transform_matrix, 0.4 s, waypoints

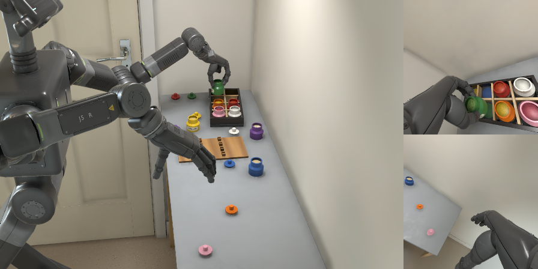R 383 -326 339, 0 0 -100, 100 0 0, 96, tips 15 -12 123, 21 106 124, 4 106 125, -13 107 122, -28 104 102. L 554 560 115, -1 0 -100, -90 -44 0, 30, tips 15 -22 124, 24 -65 125, 6 -68 125, -10 -42 56, -22 -41 51. Base. Camera 360 -1267 1030, 6 84 -53, 100 -7 -1
right matrix: 0.000 1.000 -0.002 0.383 1.000 0.000 0.001 -0.326 0.001 -0.002 -1.000 0.339; gripper: 0.096; thumb: 0.015 -0.012 0.123; index: 0.021 0.106 0.124; middle: 0.004 0.106 0.125; ring: -0.013 0.107 0.122; little: -0.028 0.104 0.102
left matrix: 0.441 -0.897 -0.005 0.554 -0.897 -0.441 0.004 0.560 -0.006 0.003 -1.000 0.115; gripper: 0.030; thumb: 0.015 -0.022 0.124; index: 0.024 -0.065 0.125; middle: 0.006 -0.068 0.125; ring: -0.010 -0.042 0.056; little: -0.022 -0.041 0.051
base: 0.000 0.000 0.000

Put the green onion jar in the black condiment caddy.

right matrix: 0.000 1.000 -0.002 0.383 1.000 0.000 0.001 -0.327 0.001 -0.002 -1.000 0.339
left matrix: 0.441 -0.897 -0.012 0.555 -0.897 -0.441 0.033 0.557 -0.035 -0.004 -0.999 0.078; gripper: 0.015; thumb: 0.016 -0.041 0.119; index: 0.023 -0.056 0.122; middle: 0.006 -0.059 0.122; ring: -0.011 -0.043 0.056; little: -0.021 -0.041 0.052
